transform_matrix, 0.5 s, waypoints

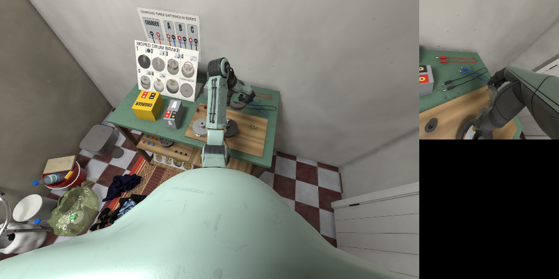R 696 -104 169, 0 0 -100, 34 -94 0, 91, tips 20 3 149, 31 115 150, 8 112 150, -13 52 68. Camera 98 5 770, 51 3 -86, 7 -100 0
matrix: 0.941 0.338 0.003 0.696 0.338 -0.941 0.000 -0.104 0.003 0.001 -1.000 0.169; gripper: 0.091; thumb: 0.020 0.003 0.149; index: 0.031 0.115 0.150; middle: 0.008 0.112 0.150; ring: -0.013 0.052 0.068

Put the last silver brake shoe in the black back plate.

matrix: 0.512 0.859 -0.005 0.640 0.859 -0.512 0.001 -0.087 -0.002 -0.005 -1.000 0.163; gripper: 0.077; thumb: 0.020 0.019 0.150; index: 0.030 0.104 0.151; middle: 0.008 0.110 0.150
